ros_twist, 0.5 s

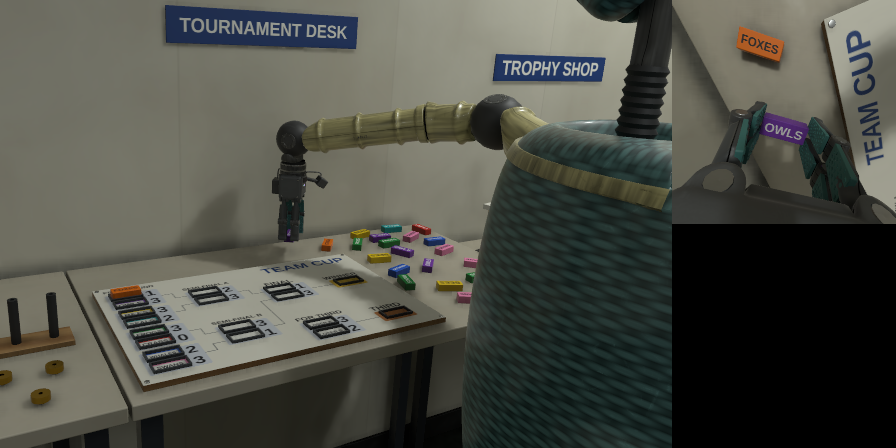R 957 -229 48, 0 0 -100, -67 74 0, 55. Base. Camera -266 729 545, 71 -64 -29, -66 -75 5

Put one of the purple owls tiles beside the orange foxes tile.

twist: {linear: {x: -0.047, y: 0.229, z: 0.037}, angular: {x: 0.00, y: -0.01, z: 1.08}}
gripper: {position: 0.044}
cmd_vel: {linear: {x: 0.000, y: 0.000}, angular: {z: 0.000}}
